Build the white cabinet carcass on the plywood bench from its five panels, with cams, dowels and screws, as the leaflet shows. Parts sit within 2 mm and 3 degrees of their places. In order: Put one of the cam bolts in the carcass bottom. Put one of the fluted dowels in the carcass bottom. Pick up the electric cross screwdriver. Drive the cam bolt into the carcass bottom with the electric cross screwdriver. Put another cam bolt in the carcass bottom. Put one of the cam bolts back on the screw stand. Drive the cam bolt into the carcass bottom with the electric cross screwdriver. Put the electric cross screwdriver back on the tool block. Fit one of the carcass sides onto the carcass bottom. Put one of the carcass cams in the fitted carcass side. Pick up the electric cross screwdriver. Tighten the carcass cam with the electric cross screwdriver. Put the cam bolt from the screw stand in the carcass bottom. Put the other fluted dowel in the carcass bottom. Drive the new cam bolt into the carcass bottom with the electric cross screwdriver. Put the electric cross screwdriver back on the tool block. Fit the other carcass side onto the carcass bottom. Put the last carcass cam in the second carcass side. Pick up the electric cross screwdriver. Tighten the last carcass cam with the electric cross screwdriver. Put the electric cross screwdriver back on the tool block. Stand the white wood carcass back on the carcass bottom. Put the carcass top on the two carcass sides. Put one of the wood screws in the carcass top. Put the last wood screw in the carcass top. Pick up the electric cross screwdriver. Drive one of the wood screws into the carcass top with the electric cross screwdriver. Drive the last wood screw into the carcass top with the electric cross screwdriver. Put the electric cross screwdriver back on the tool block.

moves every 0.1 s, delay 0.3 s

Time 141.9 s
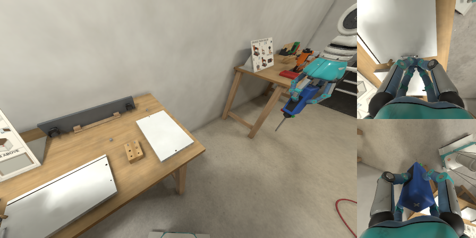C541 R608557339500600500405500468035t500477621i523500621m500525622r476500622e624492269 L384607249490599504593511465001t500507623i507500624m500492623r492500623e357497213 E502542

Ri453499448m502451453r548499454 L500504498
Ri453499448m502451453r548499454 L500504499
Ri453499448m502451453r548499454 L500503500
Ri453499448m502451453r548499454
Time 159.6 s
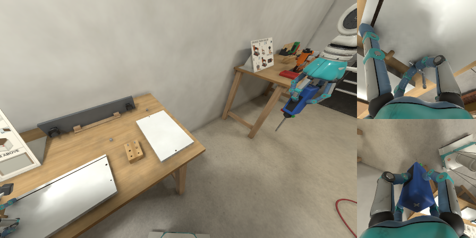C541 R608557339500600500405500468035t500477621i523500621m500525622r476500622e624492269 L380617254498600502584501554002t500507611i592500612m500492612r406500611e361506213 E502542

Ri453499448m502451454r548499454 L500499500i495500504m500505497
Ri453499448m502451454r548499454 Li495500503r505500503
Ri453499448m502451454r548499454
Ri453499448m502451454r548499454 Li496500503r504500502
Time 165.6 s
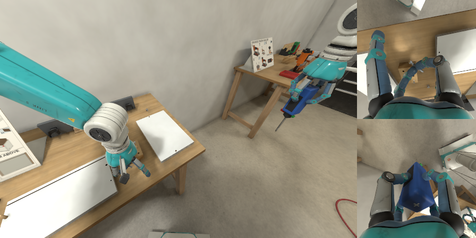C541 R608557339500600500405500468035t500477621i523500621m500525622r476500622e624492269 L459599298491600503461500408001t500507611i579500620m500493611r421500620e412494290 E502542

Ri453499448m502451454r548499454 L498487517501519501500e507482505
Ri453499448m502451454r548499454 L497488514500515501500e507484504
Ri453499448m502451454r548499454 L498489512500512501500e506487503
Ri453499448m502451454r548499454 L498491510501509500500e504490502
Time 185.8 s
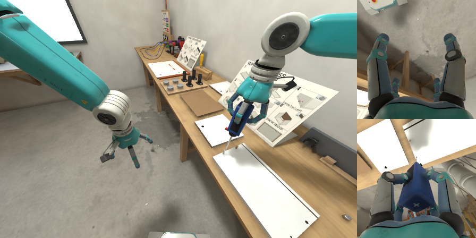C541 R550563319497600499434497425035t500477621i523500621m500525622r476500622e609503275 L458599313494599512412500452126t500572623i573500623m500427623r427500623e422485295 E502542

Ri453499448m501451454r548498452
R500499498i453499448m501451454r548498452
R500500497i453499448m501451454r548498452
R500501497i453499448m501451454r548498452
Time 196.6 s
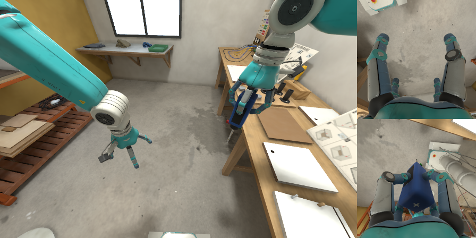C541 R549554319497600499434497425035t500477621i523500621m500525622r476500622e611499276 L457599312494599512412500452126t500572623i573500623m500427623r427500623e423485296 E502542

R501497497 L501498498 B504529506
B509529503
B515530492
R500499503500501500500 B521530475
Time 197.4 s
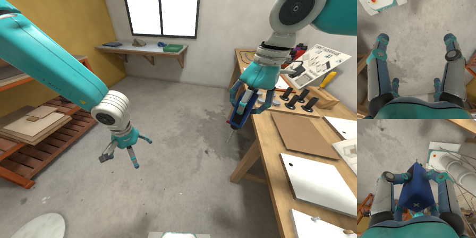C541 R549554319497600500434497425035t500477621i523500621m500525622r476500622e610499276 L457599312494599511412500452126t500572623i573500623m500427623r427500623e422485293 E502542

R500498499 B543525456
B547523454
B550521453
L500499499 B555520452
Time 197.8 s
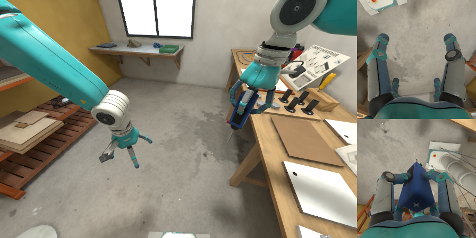C541 R549553319496600500434498425035t500477621i523500621m500525622r476500622e610499276 L458598313494599512412500452126t500572623i573500623m500427623r427500623e422485292 E502542

B558517451
B560515450
R501498499 B564513448
R501498499 B566511447
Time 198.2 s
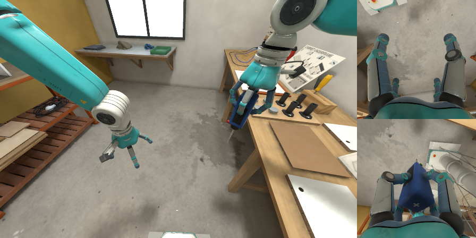C541 R549553319496600500434498425035t500477621i523500621m500525622r476500622e610499275 L458599313494599512412500452126t500572623i573500623m500427623r427500623e421485291 E502542

B568508446
B570506445
B572503445
L501499500 B573501447
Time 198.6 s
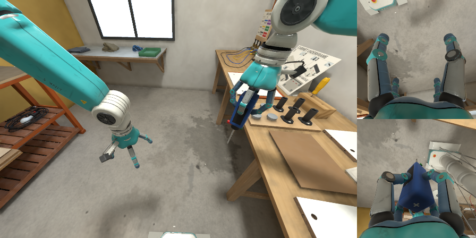C541 R550554319496600500434497425035t500477621i523500621m500525622r476500622e610499274 L458599313494599512412500452126t500572623i573500623m500427623r427500623e421485290 E502542

B573499451
B575497455
B575495460
B575493466
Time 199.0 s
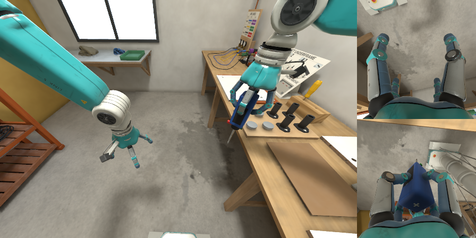C541 R550554319496600500434497425035t500477621i523500621m500525622r476500622e610499274 L458599313494599511412500452126t500572623i573500623m500427623r427500623e421485289 E502542

B575492471
B576492479
R500498500 B575491485
R499498500 L499499499 B574491487
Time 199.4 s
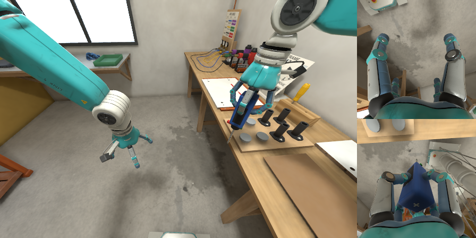C541 R550554319496600500434497425035t500477621i523500621m500525622r476500622e610499274 L458599313494599512412500452126t500572623i573500623m500427623r427500623e421485289 E502542

L499498498 B573491492
B572491494
B571491495
R500497499 B569491496
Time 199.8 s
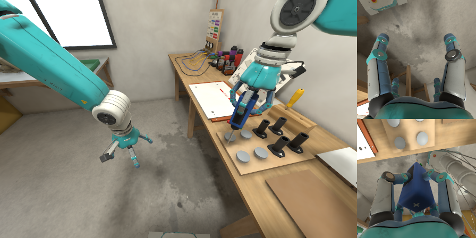C541 R549554319496600500434497425035t500477621i523500621m500525622r476500622e610499274 L458599313494599511412500452126t500572623i573500623m500427623r427500623e421485289 E502542

B569491497
B567491497
B563491498
B562491499
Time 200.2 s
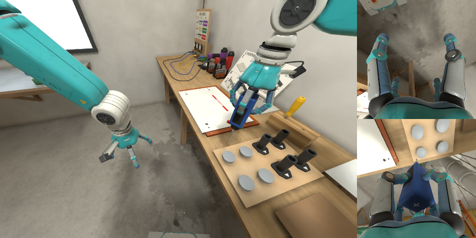C541 R549554319496600500434497425035t500477621i523500621m500525622r476500622e610499274 L457599313494599512412500452126t500572623i573500623m500427623r427500623e421485290 E502542

B558491501
B555491503
B552491504
B549491504
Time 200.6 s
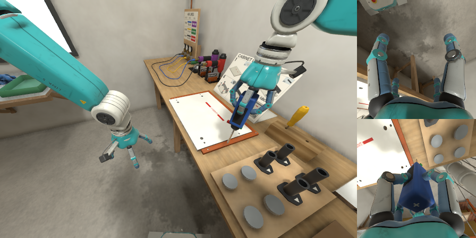C541 R549554319496600500434497425035t500477621i523500621m500525622r476500622e610499274 L457599312494599511412500452126t500572623i573500623m500427623r427500623e421485291 E502542

B545491506
B542491508
B537491509
B533491511
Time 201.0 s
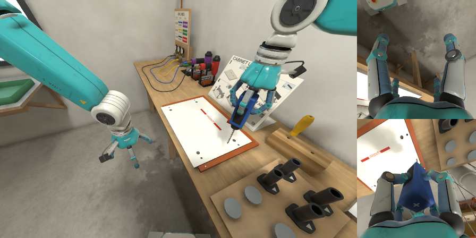C542 R549554319496600500434497425035t500477621i523500621m500525622r476500622e610499275 L457599312494599511412500452126t500572623i573500623m500427623r427500623e421485291 E502542

B529491513
B524491514
B520491516
B515491516
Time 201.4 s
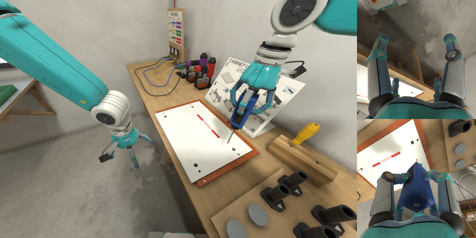C542 R549554319496600500434497425035t500477621i523500621m500525622r476500622e610499275 L457599312494599511412500452126t500572623i573500623m500427623r427500623e422485292 E502542

B510491516
hold
Rt500538471i453500452
hold
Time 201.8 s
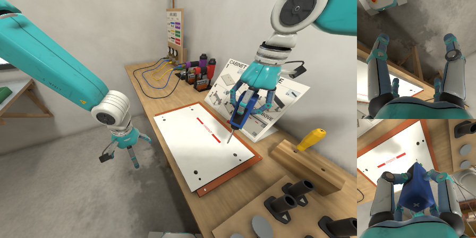C542 R549554319496600500434497425035t500477621i523500621m500525622r476500622e611499275 L457599312494599511412500452126t500572623i573500623m500427623r427500623e422485294 E502542

hold
hold
hold
hold
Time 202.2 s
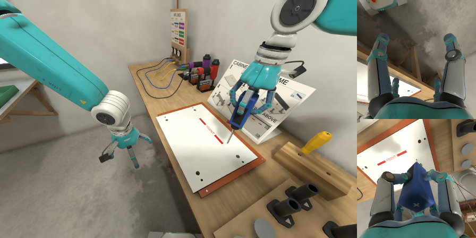C541 R549553319496600500434497425035t500477621i523500621m500525622r476500622e610499277 L457598313494599512412500452126t500572623i573500623m500427623r427500623e422485295 E502542

hold
B500500498
B501500488
B505500470
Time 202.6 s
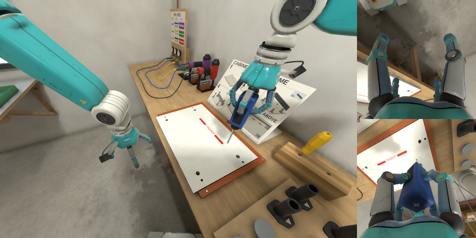C541 R549554319496600500434497425035t500477621i523500621m500525622r476500622e610499277 L457599313494599512412500452126t500572623i573500623m500427623r427500623e422485295 E502542

L501498500 B508499453
R502499501 B508498443
R502499500 B508497438
L500499499 B508494443
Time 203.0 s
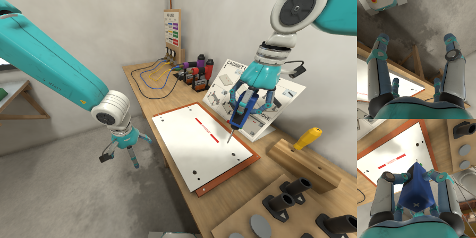C541 R549553319496600500434498425035t500477621i523500621m500525622r476500622e610499279 L458598313494599512412500452126t500572623i573500623m500427623r427500623e421485293 E502542

B507492454
B506489465
R499498501 B504488478
hold
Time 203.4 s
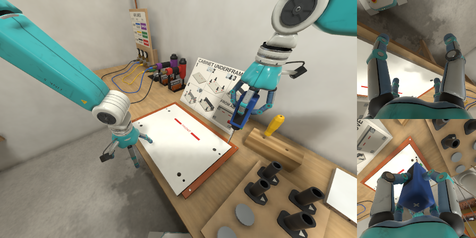C541 R550554319496600500434497425035t500477621i523500621m500525622r476500622e610499279 L458599313494599512412500452126t500572623i573500623m500427623r427500623e421485293 E502542

R498496498 L498498497
hold
hold
hold
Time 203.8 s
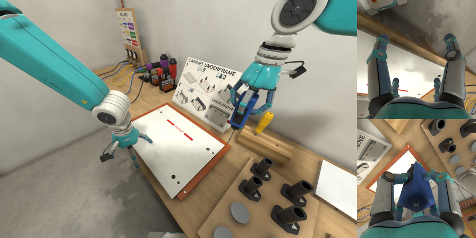C541 R550554319496600500434497425035t500477621i523500621m500525622r476500622e611499276 L458599313494599511412500452126t500572623i573500623m500427623r427500623e422485294 E502542

R508496499500507500500 B500500500
R518493498500515500500
R531489498499526499500
R540487499499534499500
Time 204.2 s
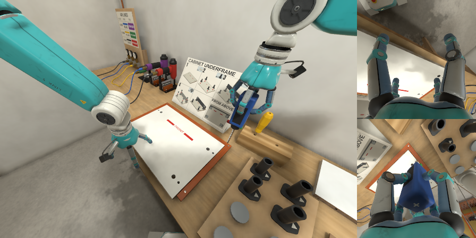C541 R550553319496600500433497426035t500477621i523500621m500525622r476500622e610499277 L457599313494599511412500452126t500572623i573500623m500427623r427500623e422485294 E502542

R545486500499538499500
R547486498499541499500
R548486497499542499500
R548487497499541499500
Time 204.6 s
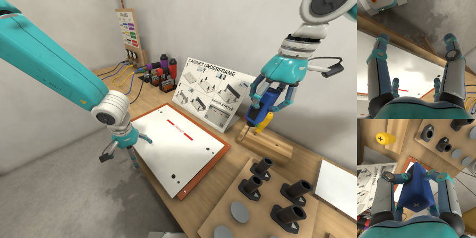C541 R564550320497600500408498460035t500477621i523500621m500525622r476500622e618497272 L457599313494599512412500452126t500572623i573500623m500427623r427500623e422485294 E502542

R549490500499541499500
R548494503500540499500
R541503505500534499500
R532511505500526499500
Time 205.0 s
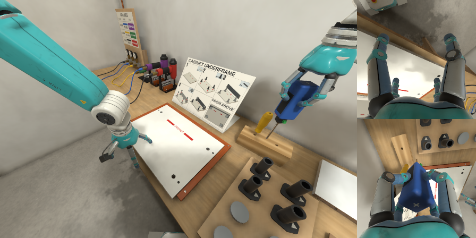C541 R585545319499600500402499521035t500477621i523500621m500525622r476500622e629494263 L457599313494599512412500452126t500572623i573500623m500427623r427500623e422485295 E502542

R518514503500515500500
R507513501500507500500
R501507500
hold
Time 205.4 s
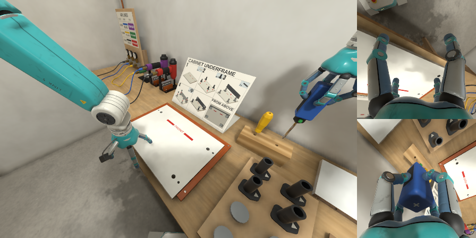C541 R601548322500600500422500563035t500477621i523500621m500525622r476500622e634493257 L457599313494599512412500452126t500572623i573500623m500427623r427500623e422485295 E502542

hold
hold
hold
hold
R499498498
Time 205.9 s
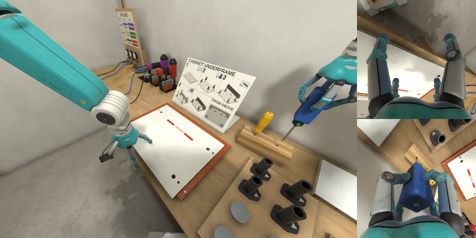C541 R602552322500600500424500565035t500477621i523500621m500525622r476500622e633495257 L457599313494599512412500452126t500572623i573500623m500427623r427500623e422485295 E502542

hold
hold
Ri453500450m501451451r548500454
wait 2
R500502498501501500500
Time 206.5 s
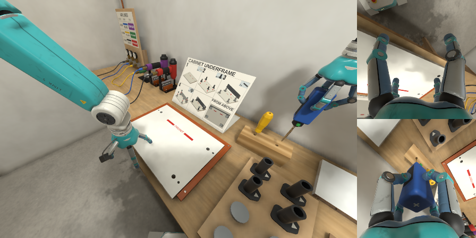C541 R602552322500600500424500565035t500477621i523500621m500525622r476500622e633495257 L457599313494599512412500452126t500572623i573500623m500427623r427500623e422485294 E502542

R500507496501502500500
R500510496501502500500
R500511497501502499500
R500511497
R499509498500501500500
R500506499
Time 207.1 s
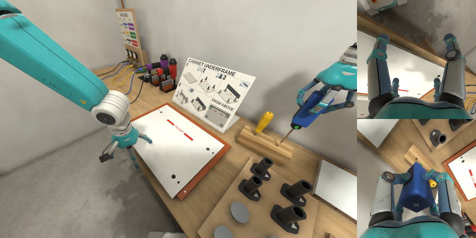C541 R602555321500600501425499567035t500477621i523500621m500525622r476500622e633496255 L457599313494599512412500452126t500572623i573500623m500427623r427500623e422485295 E502542

R500504499
R500505498
hold
hold
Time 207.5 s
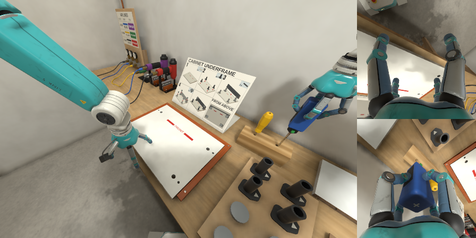C541 R602559321500600501427500568035t500477621i523500621m500525622r476500622e633498255 L457599313494599512412500452126t500572623i573500623m500427623r427500623e422485295 E502542

R500501498
R500496498
R501490500
R501489500
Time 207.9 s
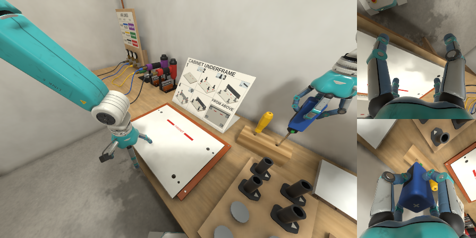C541 R602560321500600501427499568034t500477621i523500621m500525622r476500622e633498255 L457599313494599512412500452126t500572623i573500623m500427623r427500623e422485295 E502542

R501496499
R501503500
R500507500
R500506499
